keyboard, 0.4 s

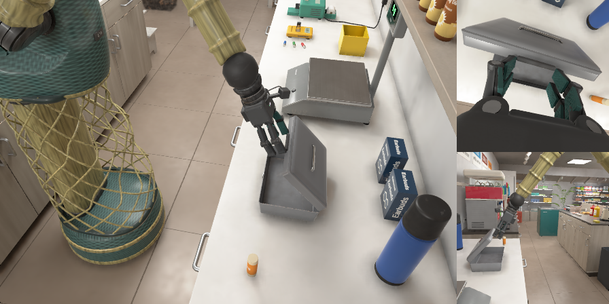R 139 611 712, 47 88 -9, -21 1 -98, 70. Camera 1694, 0 68 74, 100 -1 0

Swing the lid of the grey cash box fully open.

> d55 r35 s11 i2 j7 x19
